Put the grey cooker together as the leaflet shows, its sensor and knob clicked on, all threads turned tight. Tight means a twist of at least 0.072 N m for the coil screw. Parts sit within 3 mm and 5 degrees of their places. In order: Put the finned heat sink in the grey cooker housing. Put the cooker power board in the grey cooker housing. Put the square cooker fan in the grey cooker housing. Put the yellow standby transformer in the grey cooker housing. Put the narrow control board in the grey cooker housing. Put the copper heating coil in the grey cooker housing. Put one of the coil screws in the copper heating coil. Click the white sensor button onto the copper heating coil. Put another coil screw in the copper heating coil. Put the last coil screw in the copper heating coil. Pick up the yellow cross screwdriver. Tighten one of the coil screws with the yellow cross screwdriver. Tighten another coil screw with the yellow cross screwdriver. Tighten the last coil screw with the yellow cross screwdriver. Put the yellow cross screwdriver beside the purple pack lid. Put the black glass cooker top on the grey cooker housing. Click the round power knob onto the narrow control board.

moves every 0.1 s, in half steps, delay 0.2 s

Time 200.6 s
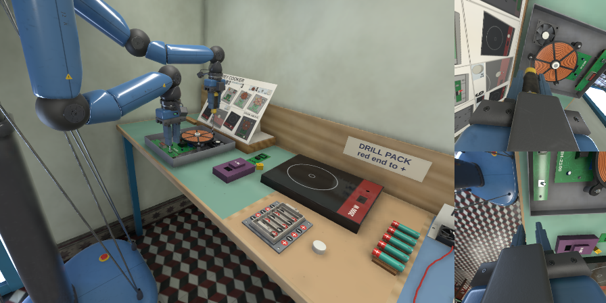C525 R456582436501600500565499576024e413536369 L489566511500600499413499451030e415501484

hold
hold
L498514502500504500500
hold
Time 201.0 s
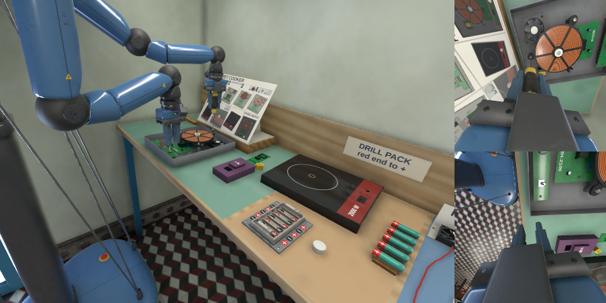C525 R456582436501600500565499576024e413536369 L489566511500600500405500468030e415501484

L500514502500510500500
L500514500500538500500
L500514500500570498500
L500514500500586498500
L500514500500584500500
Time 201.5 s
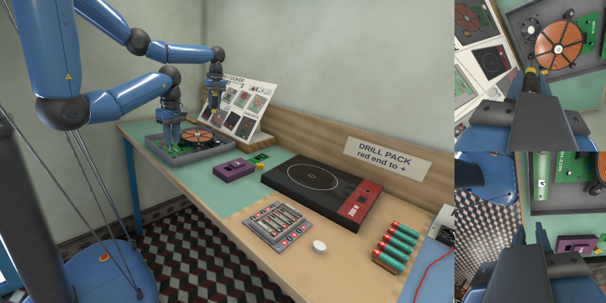C525 R456582436501600500565499576024e413536369 L489566511500600500400500501030e415501483

L500514500500554500500
L500514500500522500500
hold
hold
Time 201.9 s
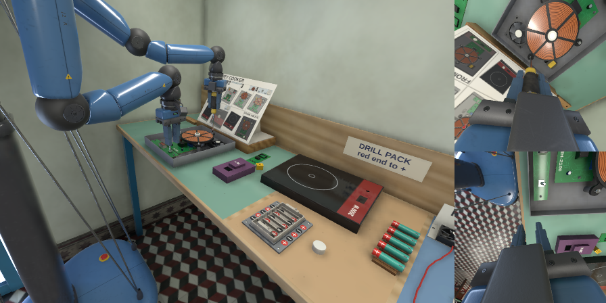C525 R456582436501600500565499576024e413536369 L489566511500600500405500530030e415501483

L500514498500534500500
L500514498500556500500
L496514498500542498500
L496512500
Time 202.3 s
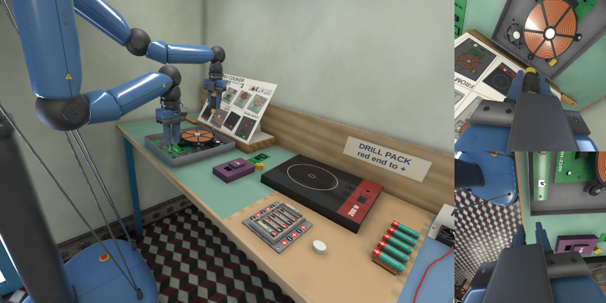C525 R456582436501600500565499576024e413536369 L489566511500600500412500547030e415500483

L500510502498502500500
L502504502498494502500
L500498500500494500500
L498492498
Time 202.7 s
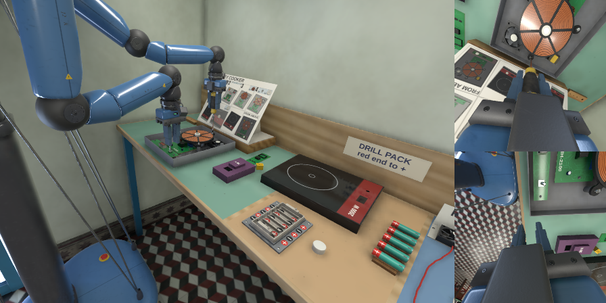C525 R456583436501600500565499576024e413536369 L489566511500600500413500550030e415501483

L500490500500500500500
L500494500
hold
hold
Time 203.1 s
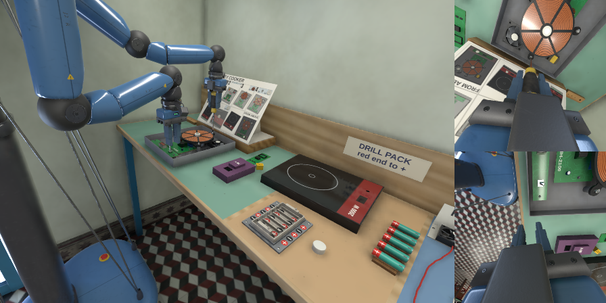C525 R456583436500600500565500576024e413536369 L489565511500600500413500549030e414502483

hold
hold
hold
hold
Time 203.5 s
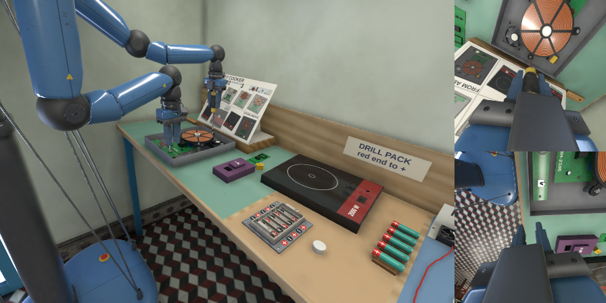C525 R456583436500600500565500576024e413536369 L489565511500600500413500549030e414502483

L500498500
hold
hold
hold
L488488497503498492500
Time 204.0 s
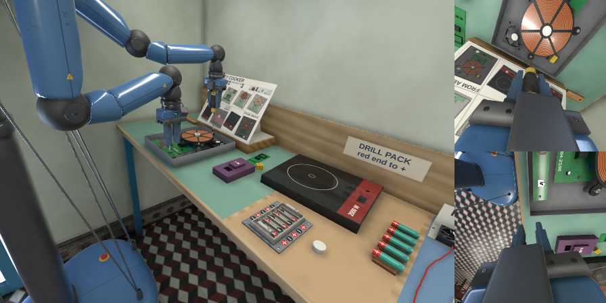C525 R456583436500600500565500576024e413536369 L489565511500600500413500549030e414502483

L474474492505498484500
L459466485508500478500
L451458481510500475500
L453460481510500477500
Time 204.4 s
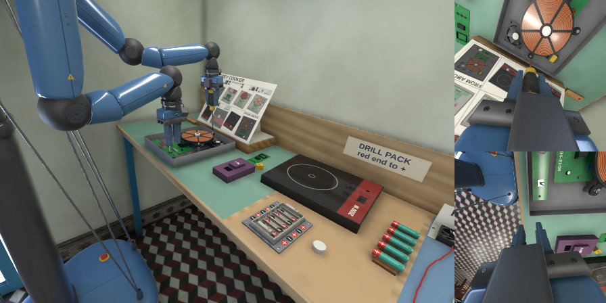C525 R456583436500600500565500576024e413536369 L485560509511599504413508548030e404513479

L463466485507500480500
L479476490505500488500
hold
hold
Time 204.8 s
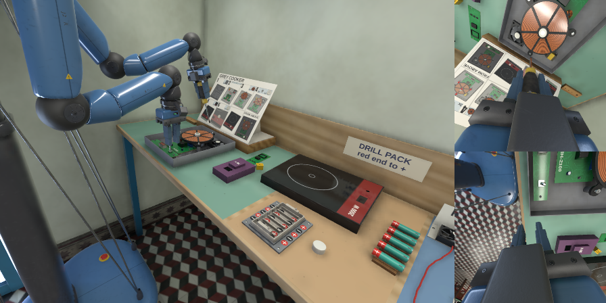C525 R456582436500600500565499576024e413536369 L476552506526596509415518549030e391523475

L500502500500500500500
hold
hold
hold
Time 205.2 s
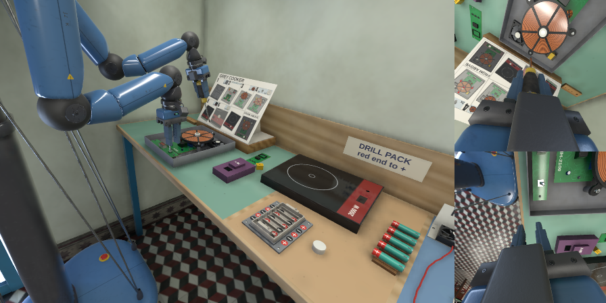C525 R456583436500600500565500576024e413536369 L477553506526596510415518549030e391524474

hold
L498498500
hold
hold
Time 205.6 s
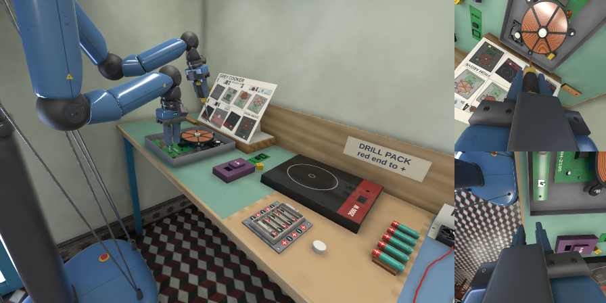C525 R456583436500600500565500576024e413536369 L476552506526596510415518549030e391524474

hold
B496501500
B484504500
B469508500
L490492493 B459510499
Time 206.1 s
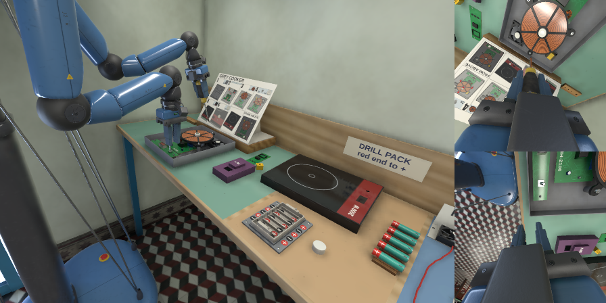C525 R456583436500600500565500576024e411536368 L476553506525596509415518549030e388524473

B459510499
B468508500
B484504500
hold
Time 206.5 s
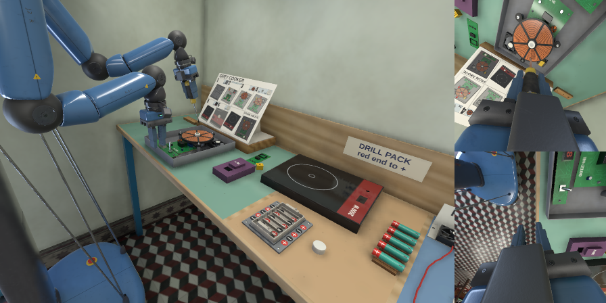C525 R439582427501600500565499576024e396536360 L459552497526596510415518549030e373524465

hold
hold
hold
hold
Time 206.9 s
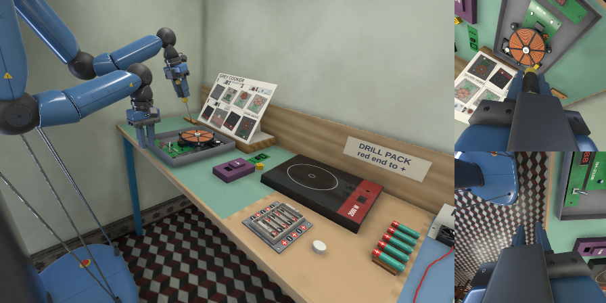C525 R440583427500600500565500576024e395536360 L460553497525596509415517549030e373524465

hold
L490494495
hold
hold
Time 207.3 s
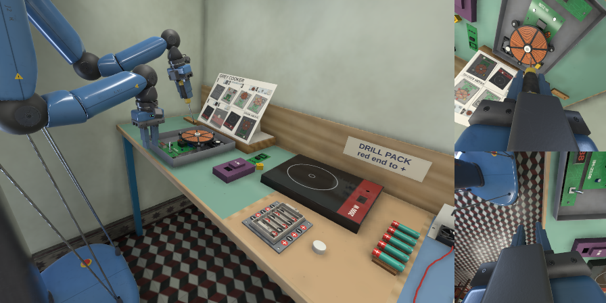C525 R437582426501600500565499576024e395536360 L457551496526596510415518549030e373524465

L510504499496490500500 B500500500
L509500487494474500500
L503496480486444495500
L502494478480418493500
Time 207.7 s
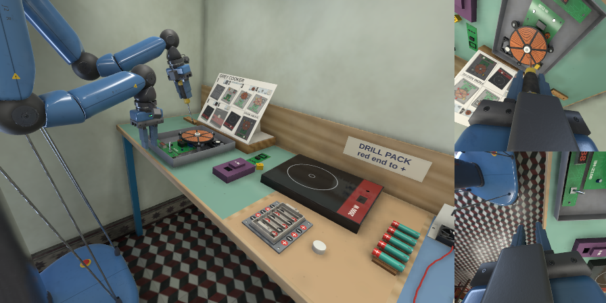C525 R439583427500600500565500576024e395536360 L459553496525596509412519544030e373523464

L505496480476406492500
L511500483474404492500
L513502485474404492500
L513500481476402492500
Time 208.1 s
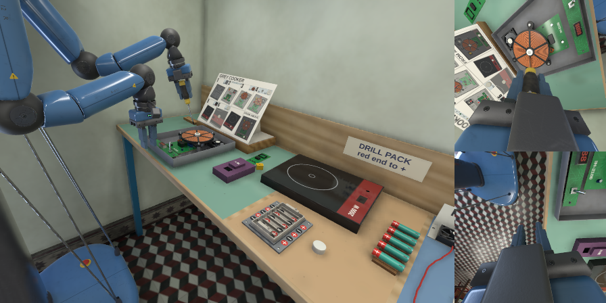C525 R437582426501600500565499576024e395536360 L460552491524597510405526482030e375523463

L511498479476402492500
L510496479476402492500
L508496478476402492500
L506498478477402490500
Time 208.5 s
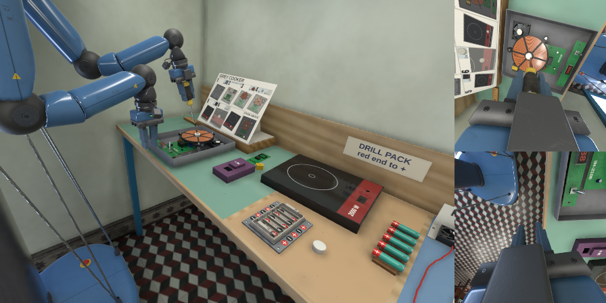C525 R438583426500600500565500576024e395536360 L463552487522597509453519414030e377522462

L507500480477402490500
L511500479478402492500
L513498479478402494500
L510498477478402492500
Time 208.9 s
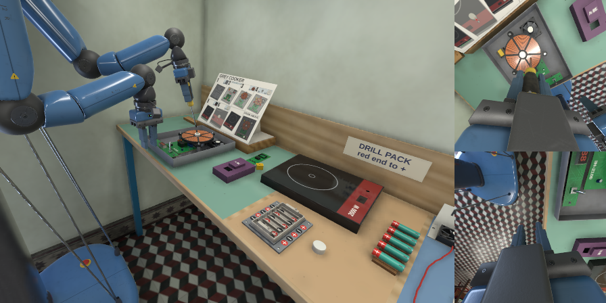C525 R438583426500600500565500576024e395536360 L465552482522597509525503403030e379521460

L510498477478402492500
L508500478478402492500
L507500480478402492500
L511504483480402495500
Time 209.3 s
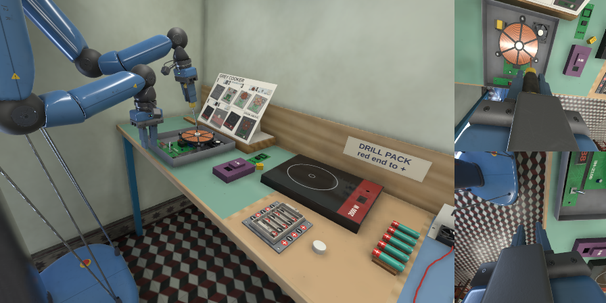C525 R438583426500600500565500576024e395536360 L467552478520598509578489439030e381519458

L517508489482400499500
L517514493484400501500
L516518495486400503500
L516520495488400505500
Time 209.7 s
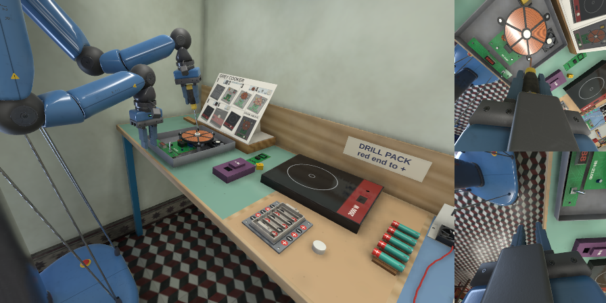C525 R438583426500600500565500576024e395536360 L470554475516598508598483511030e385516457

L516518497488402505500
L516518497488404505500
L516516499488412505500
L514514497490424503500
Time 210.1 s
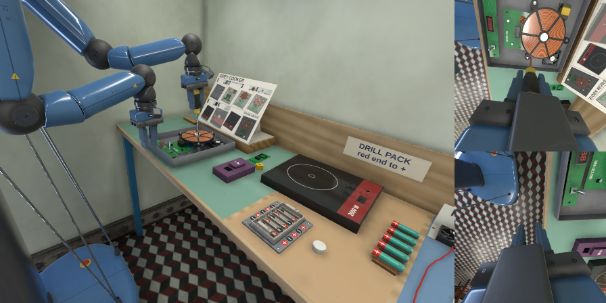C525 R438583426500600500565500576024e395536360 L474558474506600507564491576030e393509458

L512510497492440503500
L508508497494454502500
L506504498498474502500
L500500498500492500500
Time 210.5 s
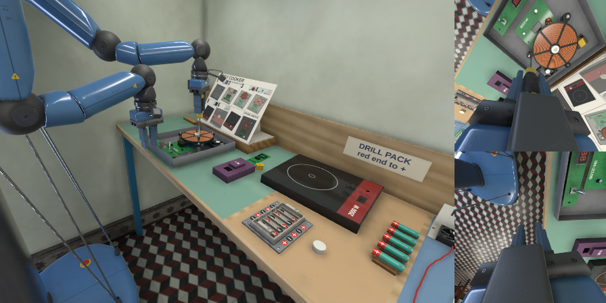C525 R438583426500600500565500576024e395536360 L477562473500600500517500599030e398504460

hold
hold
L496504498500500500500
L494510498
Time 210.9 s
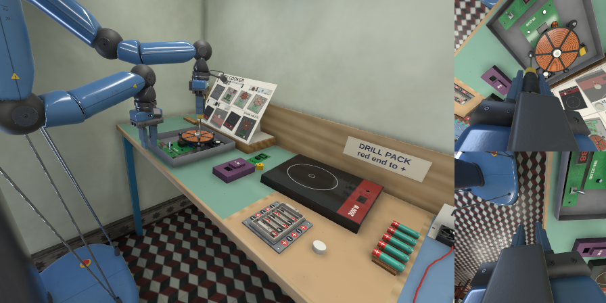C525 R438583426500600500565500576024e395536360 L477562473500600500510500600030e398503460

L494512500
L498510500500502500500
L498510500500512500500
L498508498500524500500
